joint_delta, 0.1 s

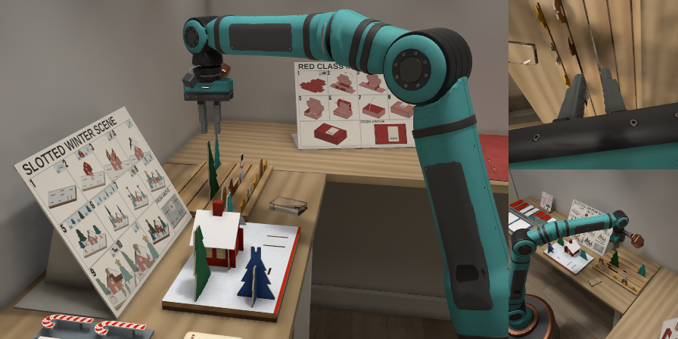R joints 16 15 78 -1 88 59, 773 -213 190, -3 -1 -100, 97 25 -3, 22. Base. Camera 104 933 548, 41 -85 -33, -90 -43 0

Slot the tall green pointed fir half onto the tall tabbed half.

R493519493485515512500 B500500500
